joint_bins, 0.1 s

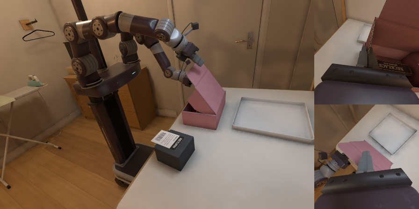R joints -7 14 65 29 39 46 115, 622 -16 285, 43 51 -74, 77 -64 1, 0. L joints -14 18 92 41 21 -44 171, 613 107 126, 95 2 -31, 3 -100 2, 6. Torso joints 786. Base. Camera 828 -715 502, -50 72 -48, 86 47 -18

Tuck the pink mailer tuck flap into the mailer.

122 124 132 132 128 122 131 0 128 128 128 128 128 128 128 15 128 128 128 128
